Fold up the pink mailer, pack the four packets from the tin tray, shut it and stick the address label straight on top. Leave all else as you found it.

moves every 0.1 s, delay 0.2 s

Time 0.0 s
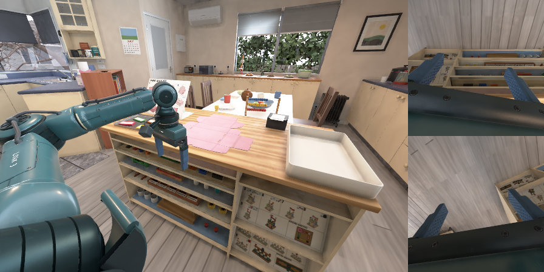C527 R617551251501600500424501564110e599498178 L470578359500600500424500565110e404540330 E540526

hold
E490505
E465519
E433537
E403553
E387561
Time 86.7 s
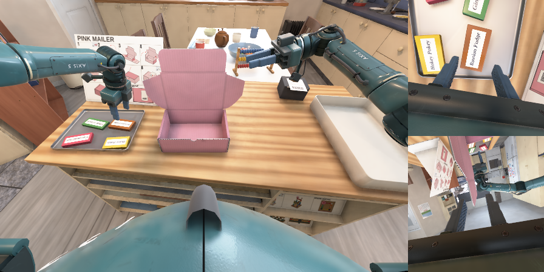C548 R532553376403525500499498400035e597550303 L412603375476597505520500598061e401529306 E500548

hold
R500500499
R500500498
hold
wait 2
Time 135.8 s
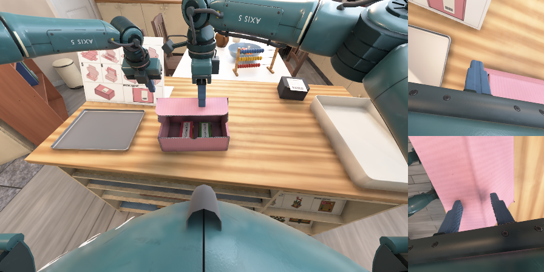C548 R495573353499600500499500600051e559522314 L450583387500596529600500501000e410522308 E500548

L515501505487500500500
L507501502494500500500
hold
hold
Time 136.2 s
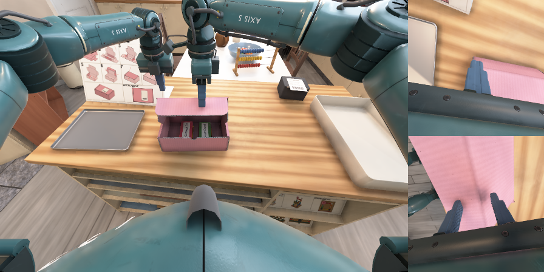C548 R495573353499600500499500600051e559522314 L456584389501600510600499500000e426527315 E500548

hold
R501502499 L515511500
R501504498 L530522499
R502505498 L536528498
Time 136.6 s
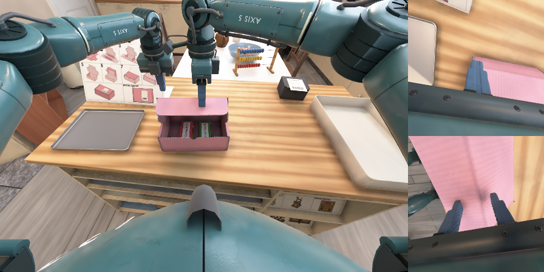C548 R495573353499600500499500600051e560522314 L458585389501599510600499500000e428528315 E500548

R502505498 L532528497
R501509497 L524532494
R501514496501500499497 L515534492501499500500
R501520494502500499500 L507523493
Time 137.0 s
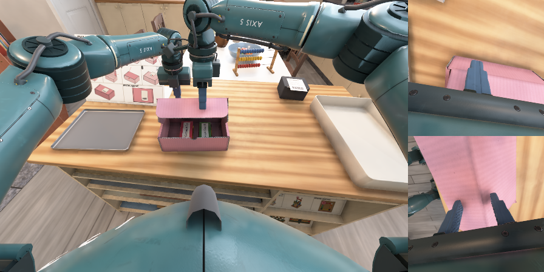C548 R496574352499600500499500600051e560523314 L471597388501600510600499500000e435533316 E500548

R500523493505500500500 L501507495
R500519497510500500500 L499500498500500500500
R501512502514500500500e508494498
R501508505515500500500 L500500500
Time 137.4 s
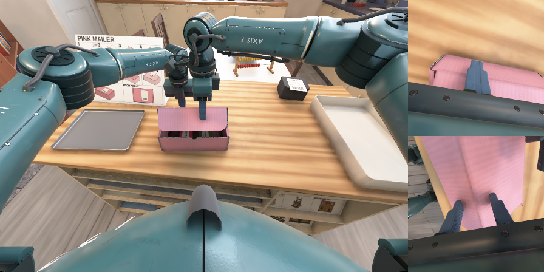C548 R496583350499600508499492600048e564525314 L473604385501599511600499501000e435537317 E500548

R501505507516500500497
R500505508518500500500
R500505508518500500497
R500505506514500500500
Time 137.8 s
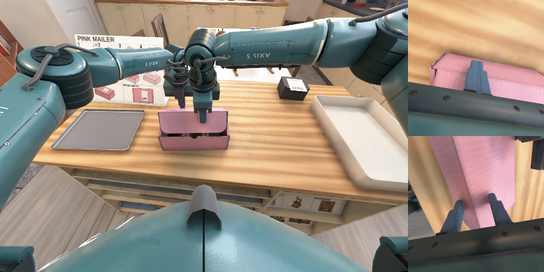C548 R496586351499595532499468595045e567522313 L473604385501599511600499501000e435537317 E500548

R500505504510500500500
R501509501511500500500
R501512498513501500500
R501513497512501500500
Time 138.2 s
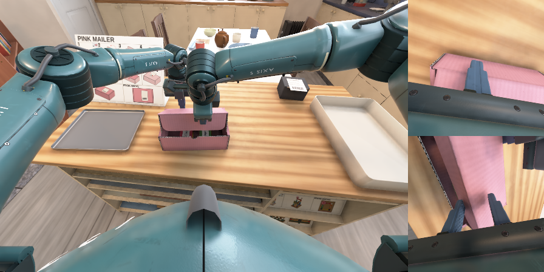C548 R496588352499588548499452588043e568522313 L473604385501599511600499501000e435537317 E500548

R500512495507500500513
R500512487495500500500
R500512479483500500528
R500511480479500500500
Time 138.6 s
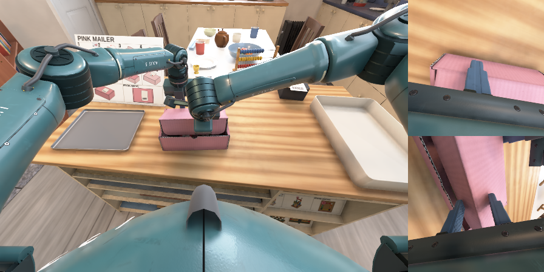C548 R496593348499584554499446584054e567523313 L473604385501599511600499501000e435537317 E500548

R500510484480500500511
R500511488481500499500
R500513491482500500500 L500499501
R499514494485500500500 L500496504
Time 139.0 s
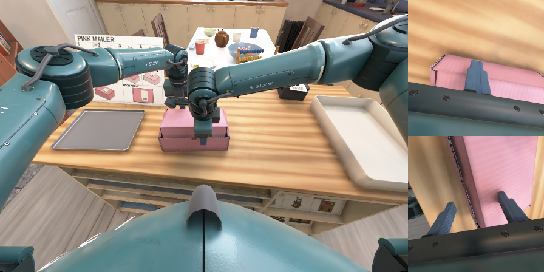C548 R496597341499596527499473596076e568527314 L473604385501599511600499501000e435537317 E500548

R500512496489500500500 L500490507
R500509498494499500500 L500477506
L500467503500504500500
R500489500e499491499 L499474495500522499500
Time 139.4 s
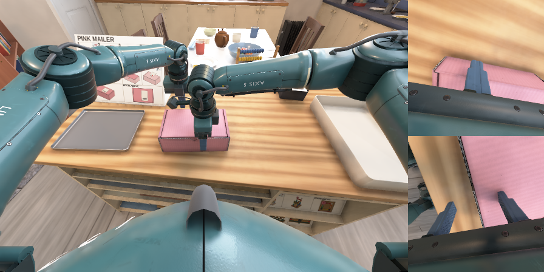C548 R496602339499599511499489599076e567532314 L473599387501599510600499501000e437535317 E500548

R503476502500501500497 L498488487500541499500
R521477514503501500497 L497494484501549499500
R541487525505501499497 L499495484501551498500
R550493530505501499500 L500495484500551498500e481498496
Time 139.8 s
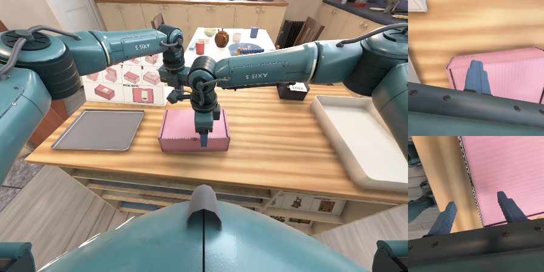C548 R497596340499599511499489599073e568529314 L473592383505599510591499459000e432531316 E500548

R550495530506501499497 L499495484500551498500e485497496
R551496530507502499500 L498494484500551498500e488499497
R550498530508502500497 L499494485500548498500e491502498
R550500531508502500500 L499497490500530499500e495504500
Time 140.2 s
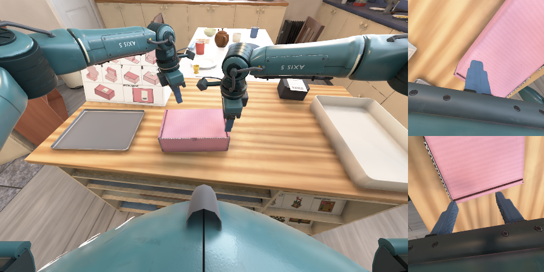C548 R519593353501598520501480598068e583527309 L472589376513599505536500407000e422530314 E500548

R550501531508502499496 Le498503500
R550502530509502499500
R550502530510503499496
R550502530511503499500
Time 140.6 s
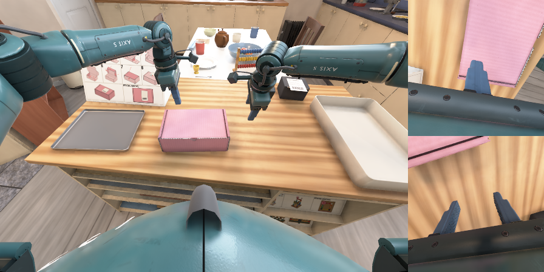C548 R542593367502595532504468595061e596528302 L472588373515599500501500400000e419531314 E500548

R550502531512503498494
R550501531513503498500e516504486
R550501530514503499495
R551500531514503499500
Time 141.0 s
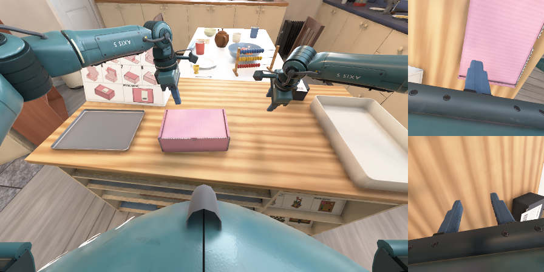C548 R564594380506588548507452587051e605532296 L472588373515599500501500400000e419531314 E500548

R550501530515503499494
R549500531516503499500
R549500531516504499494
R549501531516504498500
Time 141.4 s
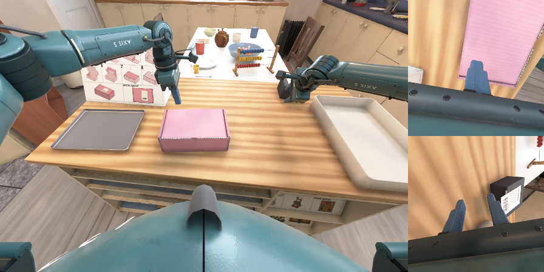C548 R590594396510573568510432572040e611537291 L472588373515599500501500400000e419531314 E500548

R546501528515504498500
R528500517510502499500
R509500506
hold
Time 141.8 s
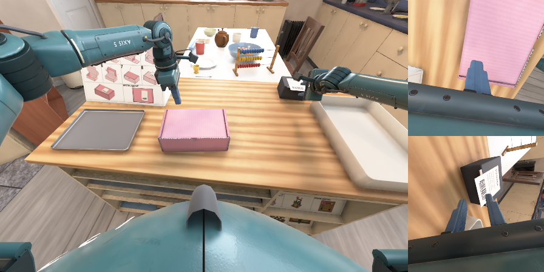C548 R608594406516558580511419557034e611542291 L472588373515599500501500400000e419531313 E500548

hold
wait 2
R499500501
R499500501
hold
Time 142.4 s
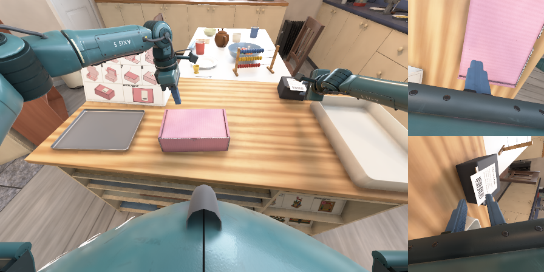C548 R608594407516557580511418556034e611543291 L472588373515599500501500400000e419531314 E500548

hold
R503507513
R506513526500501501500e474506525
R505515527
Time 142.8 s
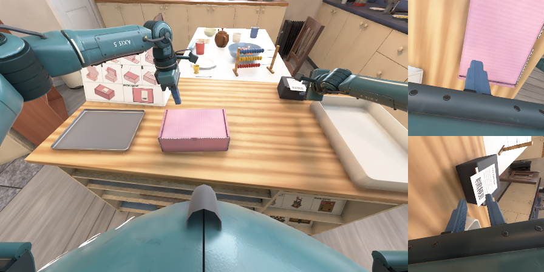C548 R609595409516557580511418556034e609544294 L472588373515599500501500400000e419531314 E500548

R504511522501500500484
R503506511
R501498504500500499466
R501495501
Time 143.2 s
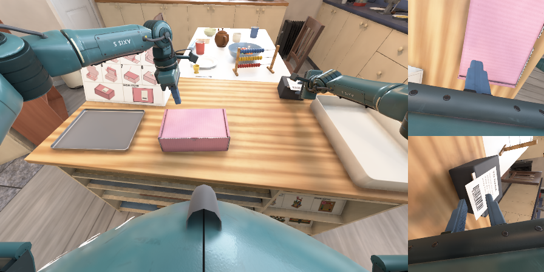C548 R611600418516557580512418556025e598548302 L472588373515599500501500400000e419530314 E500548

R500495500
R500497500
R500497499
R500494497
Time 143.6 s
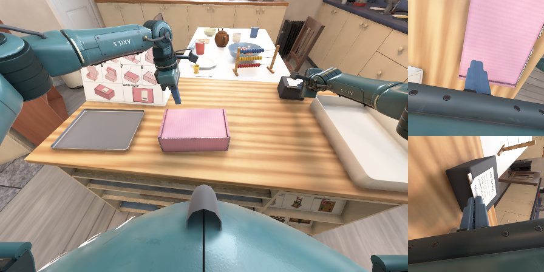C548 R611598419516557581512418556000e598547302 L472588373515599500501500400000e419530313 E500548

R500485497
R499475496
R499469493
R499463489
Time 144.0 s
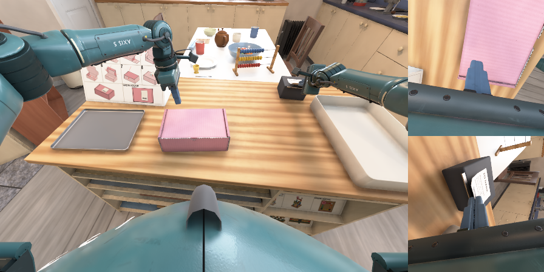C548 R611592417516557580511418556000e601543300 L472588373515599500501500400000e419531314 E500548

R498464487
R498477491
hold
hold
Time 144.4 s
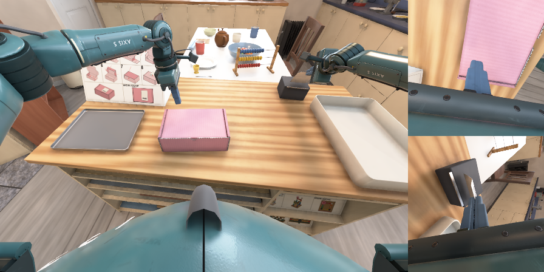C548 R610578413516557580511418556000e607536295 L472588373515599500501500400000e419531314 E500548

hold
R477500490500499500500
R455500479500498500500
R448498475500498500500 L500500499
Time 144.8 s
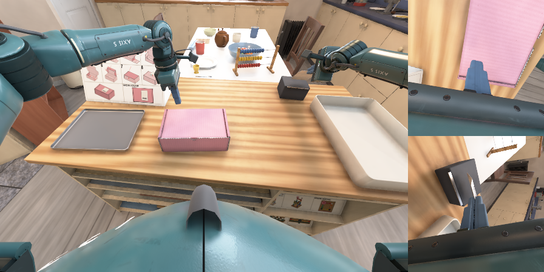C548 R606578411516558580511418556000e608535293 L472588373515599500501500400000e419531313 E500548

R447499475499498501500
R447500476499497501500e501494498
R447500476499497500500e498494501 L500500500
R447499475500497500500e494497506
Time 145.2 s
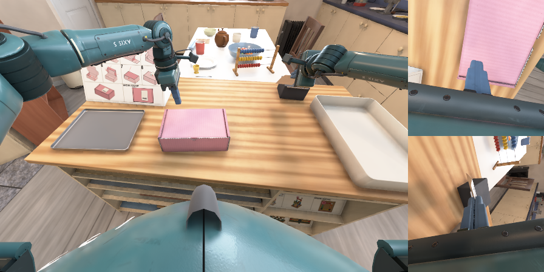C548 R582578400512558581510419557000e611533291 L472588372515599500501500400000e419531314 E500548

R447499476500497500500e492498508
R448500476499497500500e488496511
R447500475499497500500e485495513
R447499475499498500500e482495515
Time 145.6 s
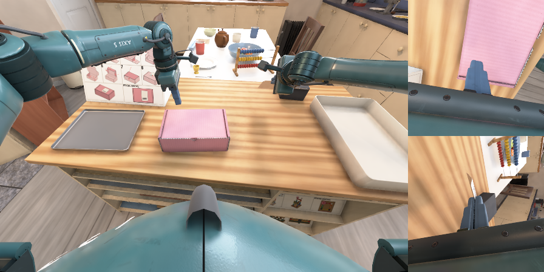C548 R559577389508558581507419558000e607531294 L472588372515599500501500400000e419531314 E500548

R447499476500497500500e479497517 L501499499
R447500476500497500500e475495518
R448500475499497500500
R447499476499497500500
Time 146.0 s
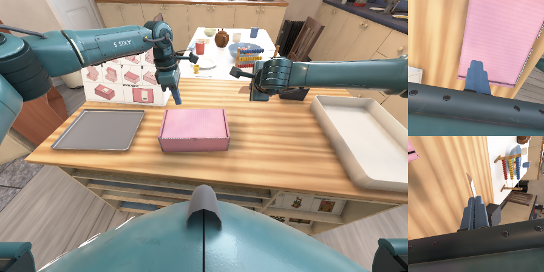C548 R538577380505559581505419558000e601530299 L473588372515599500501500400000e419531314 E500548

R448500476499497500500
R447500475
R447499476500498500500
R448499476500497500500 L500500499
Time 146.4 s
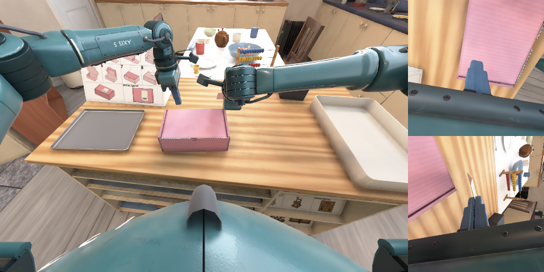C548 R511577367502560580502420560000e582528310 L473588372515599500501500400000e419531314 E500548

R451502477500497500500e458497510 L503500499
R470514483500498500500 L513502499
R491525490 L524504499
R501528490 L532506499
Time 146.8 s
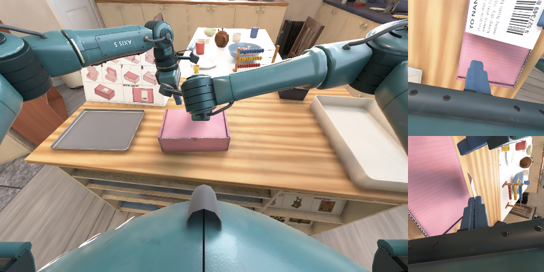C548 R492579358499560580500420560000e566528314 L475588372515599500501500400000e421531314 E500548

R501526487 L533509499
R500523486 L528513499
R500522489 L522517498
R500519492 L513519498
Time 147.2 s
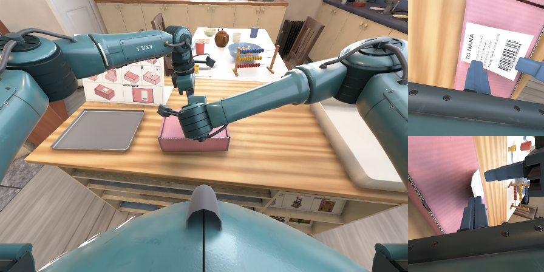C548 R492591353499560580500420560000e564535315 L488592372515599500501500400000e431533316 E500548

R500515494 L504519498
R499509497 L500516497
R500505499 L499509498
L499500498
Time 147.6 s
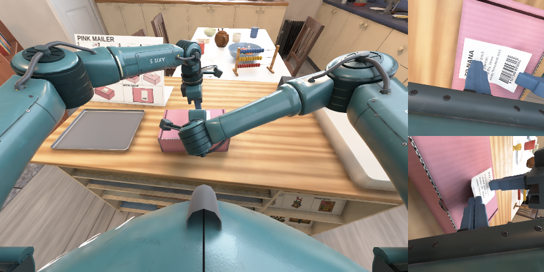C548 R492597350499560580500420560000e562539316 L492600370515599500501500400000e433537317 E500548

L499494496
L499493487
L499496478e483489497
L500504481
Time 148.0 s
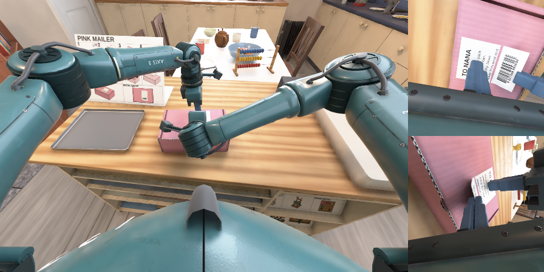C548 R492597350499559581500419559000e562539316 L491599369515599500501500400000e432537317 E500548

L500511490
L500509496
R500501500499500500514
R500500499
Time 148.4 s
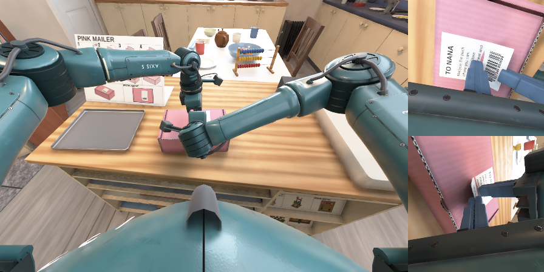C548 R492597350499559581500419559000e562539316 L492601362515599501501500400000e427535316 E500548

R500497498
R500495491
R500493483 L500502499
R500488474 L500497498
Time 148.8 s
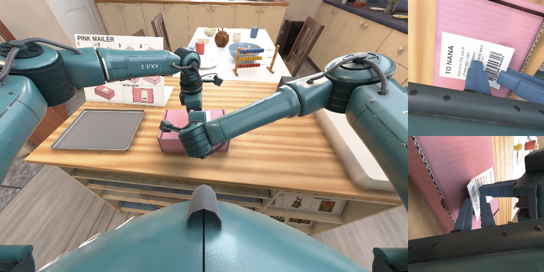C548 R492597348499560580500420560014e562539316 L492601362515599501501500400000e427535316 E500548

R504481468500500500507 L500492494
R518475477 L500491482
R534472491500500500515 L499496472
R542471497 L500506478500500501500
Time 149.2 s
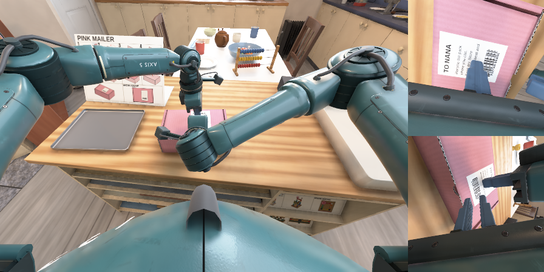C548 R495589337498560580500420560021e565535315 L492598358515599500501500400000e424533315 E500548

R543471498499501500507 L500511489
R542471498 L501509495
R538472498e545481475 L500501499
R524483499 L500490499
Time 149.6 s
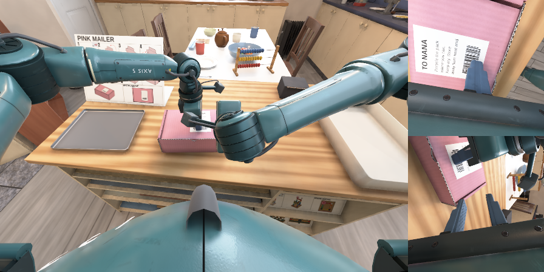C548 R514576335498560580500420560036e586527308 L492601351514599500501500400000e421532314 E500548

R508495500 L497480500500501500510
L481477501
L465479500500500500518
L458481500
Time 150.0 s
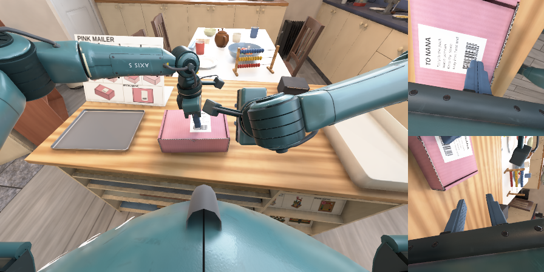C548 R520571335499560580500420560036e593523303 L490595351514599500500500400004e421530314 E500548

L458481500499500500510
L458481500
L458481500499500500509e471491482
L458481500
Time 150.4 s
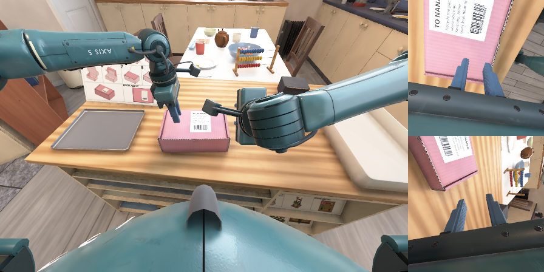C548 R520571335499560580500420560036e593523303 L469586351514599500501500400027e403526306 E500548

L461482500
L476489500
hold
hold
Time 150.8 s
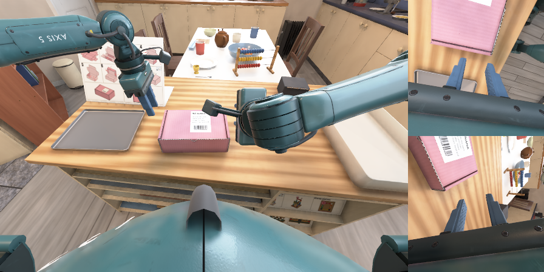C548 R520572335499560580500420560036e593524303 L454579351515599500501500400036e393524299 E500548

hold
L500500500
hold
hold
R501500500
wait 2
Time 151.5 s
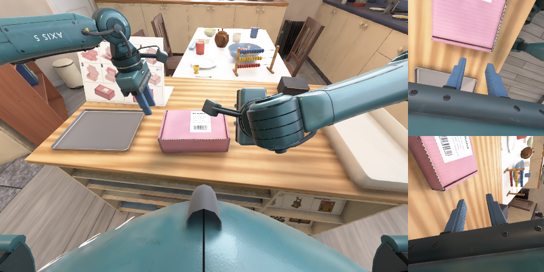C548 R520572335499560580500420560036e593524303 L454579351514599500501500400036e393524300 E500548

hold
hold
hold
hold
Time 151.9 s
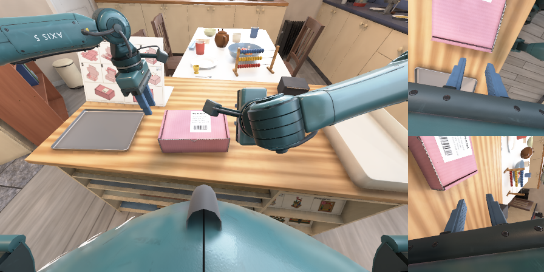C548 R520572335499560580500420560036e593524303 L454579351514599500501500400036e393524300 E500548

hold
hold
hold
hold
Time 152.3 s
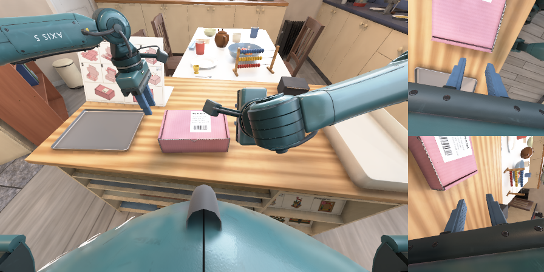C548 R520572335499560580500420560036e593524303 L454579351514599500501500400036e393524300 E500548

done
